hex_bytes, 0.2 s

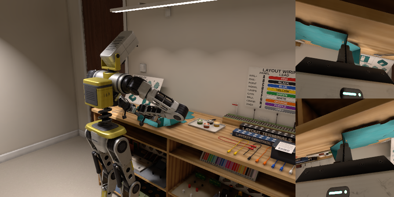R 75 599 1546, 54 65 54, -69 -3 73, 2. L -82 597 1710, 56 64 52, -69 3 72, 2. Base. Camera 647, 0 26 97, 100 1 0

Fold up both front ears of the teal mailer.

7858048148039E37EAFFF78D8018197F29E77FFFFF800800800
